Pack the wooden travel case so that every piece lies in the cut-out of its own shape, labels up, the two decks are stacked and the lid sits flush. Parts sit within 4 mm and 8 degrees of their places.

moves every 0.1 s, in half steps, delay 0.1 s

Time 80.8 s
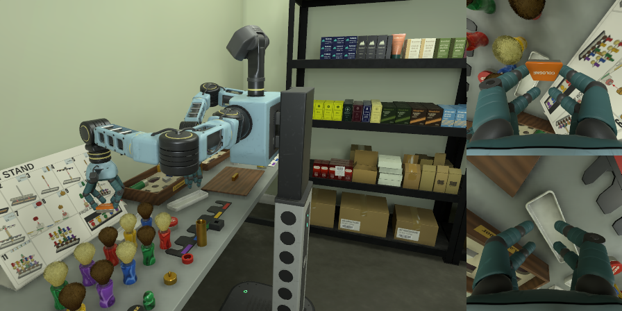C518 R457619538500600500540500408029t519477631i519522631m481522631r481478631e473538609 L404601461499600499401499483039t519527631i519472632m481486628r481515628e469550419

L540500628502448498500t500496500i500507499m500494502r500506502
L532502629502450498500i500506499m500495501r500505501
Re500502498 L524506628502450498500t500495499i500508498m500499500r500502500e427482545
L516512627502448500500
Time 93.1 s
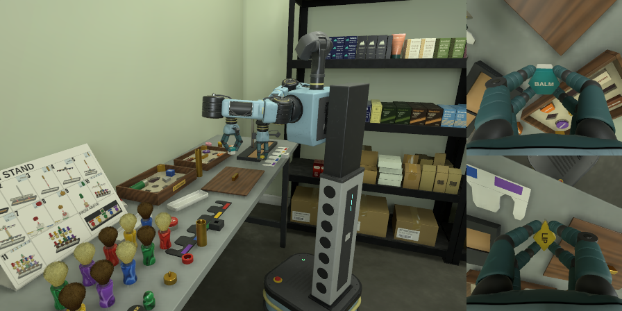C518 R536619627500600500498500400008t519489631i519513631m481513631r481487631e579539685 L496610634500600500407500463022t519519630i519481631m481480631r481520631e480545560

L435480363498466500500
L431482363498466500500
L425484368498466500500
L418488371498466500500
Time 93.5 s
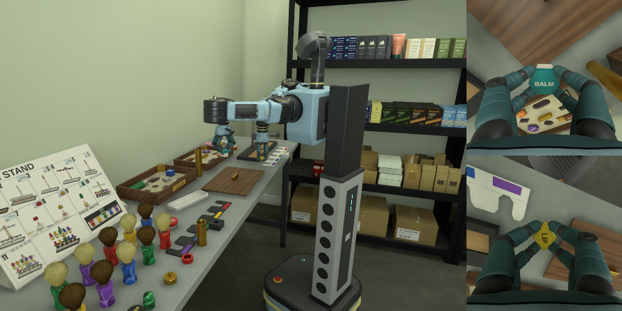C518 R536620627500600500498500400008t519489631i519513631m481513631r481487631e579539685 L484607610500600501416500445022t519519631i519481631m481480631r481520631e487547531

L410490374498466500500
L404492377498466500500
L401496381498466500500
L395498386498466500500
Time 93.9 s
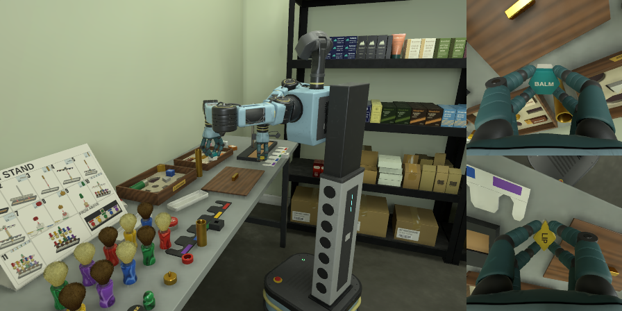C518 R536620627500600500498500400008t519489631i519513631m481513631r481487631e579539685 L472605594500600501426501433022t519519631i519481631m481480631r481520631e494550520

L390500391498466500500
L386502395498466502500
L381504400498466502500
L377508404498466502500
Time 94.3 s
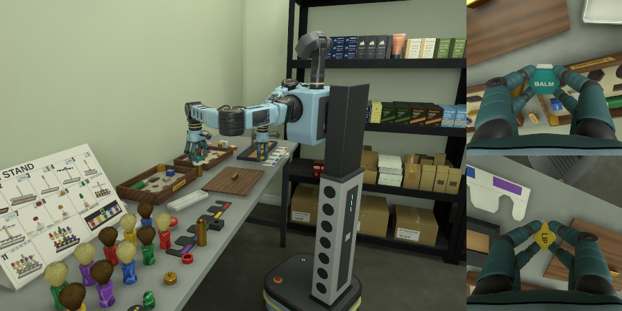C518 R536620627500600500498500400008t519489631i519513631m481513631r481487631e579539685 L454605575501600501441501419022t519519631i519481631m481480631r481520631e499551513

L376510410498468502500
L381514420498470502500
L401528435498474502500
L426544453498480502500
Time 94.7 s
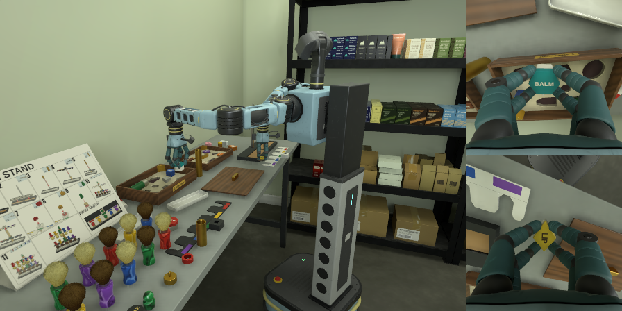C518 R536620627500600500498500400008t519489631i519513631m481513631r481487631e579539685 L435607561501600501455501411022t519519631i519481631m481480631r481520631e496550517

L456554471
L478554485
L493540493
hold
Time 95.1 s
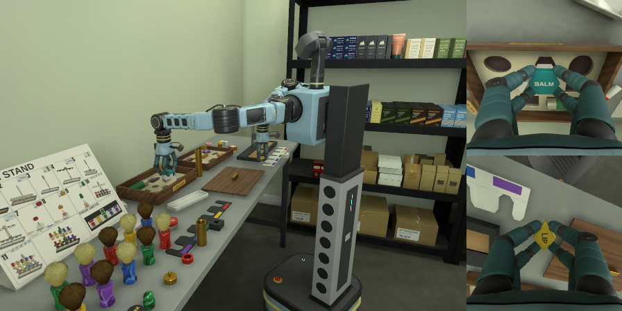C518 R536620627500600500498500400008t519489631i519513631m481513631r481487631e579539685 L427614557501600501461501408022t519519631i519481631m481480631r481520631e494551520

L502508498498500502500
hold
hold
hold
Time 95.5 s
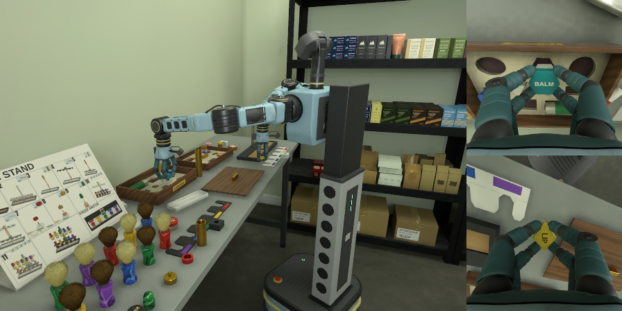C518 R536620627500600500498500400008t519489631i519513631m481513631r481487631e579539685 L427617557500600500461500408022t519519631i519481631m481480631r481520631e493551520

R515492492500494500500 L504508501
R528486482500488502500 L504518501500498502500
R537482475500484502500 L504530501
R539484475500484500500 L504532501
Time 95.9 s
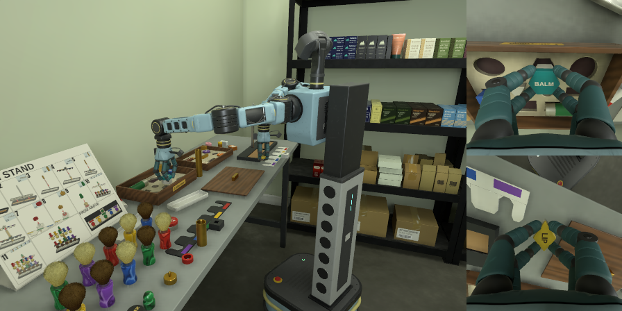C518 R538619625500600500501500400008t519489631i519513631m481513631r481487631e580539685 L427619557500600500462500408022t519519631i519481631m481480631r481520631e493551520

R530488482500488500500t499509496i501484493m501485493r501515493 L502532502
R519494490 L502526502
L502520500
L504516500t500492498i500513496m500512496r500488496
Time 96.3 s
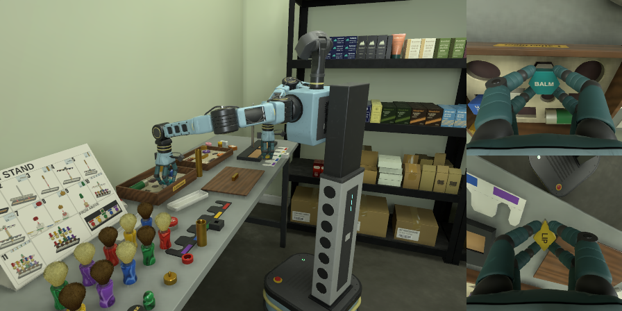C518 R542618622500600500507500400008t519489631i519513631m481513631r481487631e580537685 L427624557500600500462500408022t519519631i519481631m481480631r481520631e493552521

L504510500t500497499i500504499m500504499r500496499
L502508500t500501500i500499500m500499500r500501500
L502504500t500503500i500497500m500497500r500503500
Lt500505500i500495500m500495500r500505500
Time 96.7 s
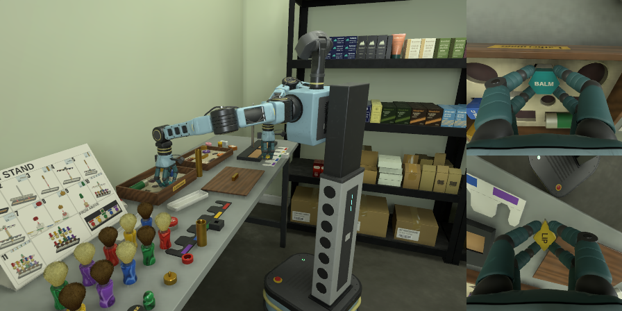C518 R542618622500600500507500400008t519489631i519513631m481513631r481487631e580537685 L427627557500600500462500408025t519520631i519479631m481478631r481521631e493552521

Lt500507500i500493500m500494500r500507500
L504496500r500505500
L504478500i500497500m500498500r500502500
L504456501
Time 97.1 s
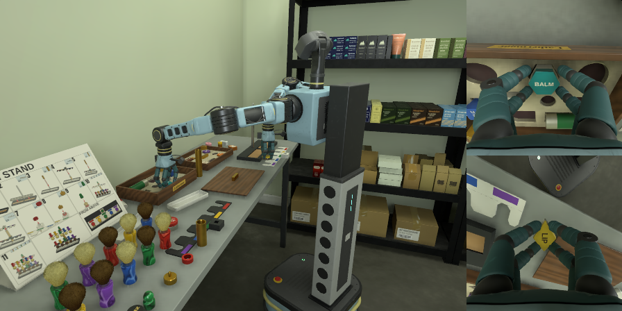C518 R542618622500600500507500400008t519489631i519513631m481513631r481487631e580537685 L427627557500600500462500408038t519527631i519473631m481473631r481527631e492552521

L507426505500502500500
L510406513500508500500
L522408532500520500500
L532420550500532500500t499506500i500494500m500494500r500507500
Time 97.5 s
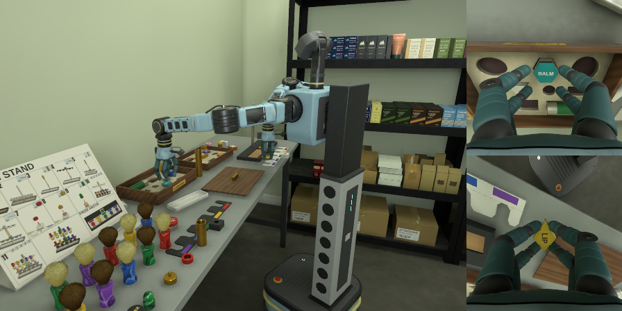C518 R542618622500600500507500400008t519489631i519513631m481513631r481487631e580537685 L427616558499600500460500408039t519528631i519473631m481473631r481527631e494551520

L542434567500542498500t499518500i500482500m500482500r500518500
L548440579500548498500t500521500i500479500m500478500r500522500
L550444582500552498500t500516500r500517500
L553446584500552500500
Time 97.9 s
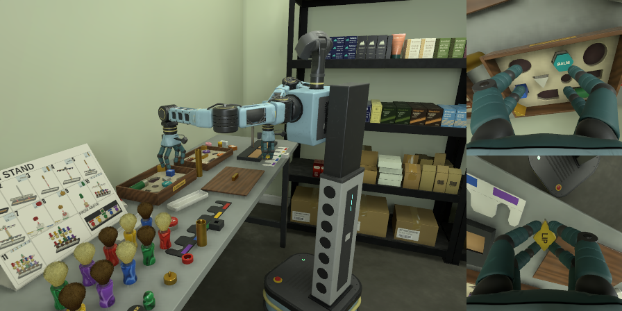C518 R542618622500600500507500400008t519489631i519513631m481513631r481487631e580537685 L433606568500600500441500419071t518545631i519457632m481457631r481543631e494550520

L553448584500554500500m500496500
L552452582500552500500
L552462582500554498500
L552472582500552498500
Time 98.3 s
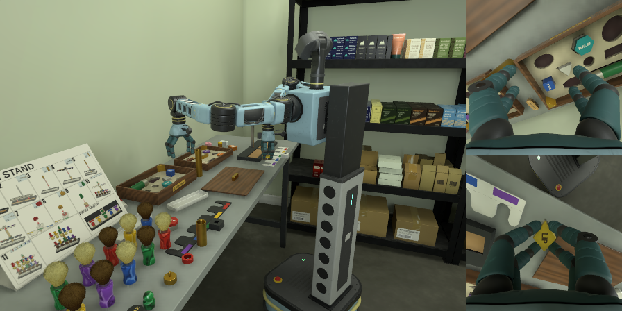C518 R542618622500600500507500400008t519489631i519513631m481513631r481487631e580537685 L441598581499600500421499439081t519549631i519452631m481451631r481549631e491549523

L553484584500552498500
L553492584502552500500e481490541
L553498584502552500500e479488543
L553504584502554500500
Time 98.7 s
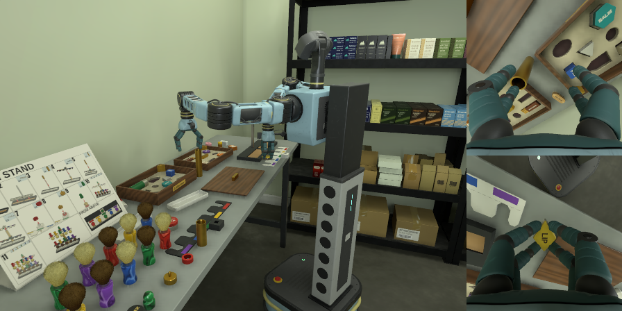C518 R542618622500600500507500400008t519489631i519513631m481513631r481487631e580537685 L449595596500600500406500467081t519549631i519451631m481451631r481549631e487548530

L552512582500554500500
L552520582500552500500
L552526582502552500500
L552530582502552500500
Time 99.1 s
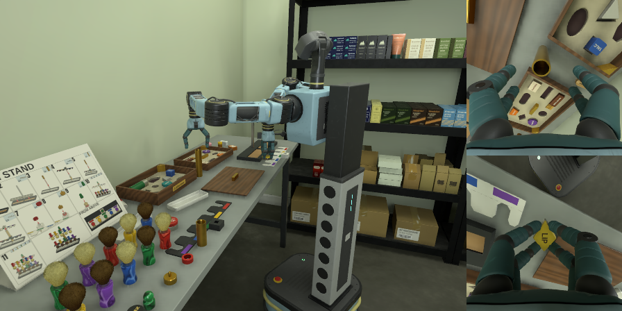C518 R542618622500600500507500400008t519489631i519513631m481513631r481487631e580537684 L457598609500600499400500495081t519549631i519451631m481451631r481549631e484547538

L552532582502552500500
L553532584502552500500
L553532584500552500500
L553532584500552500500
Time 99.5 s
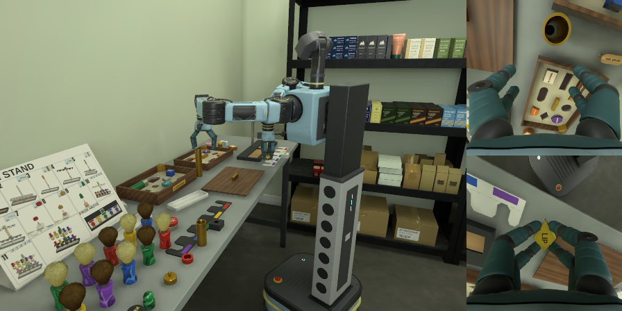C518 R542618622500600500507500400008t519489631i519513631m481513631r481487631e580537684 L464603622500600500403500523081t519549631i519451631m481451631r481549631e481548547

L552532582500552500500
L552532582502552500500
L552532582502554500500e499506577
L552532582502554500500e500506581
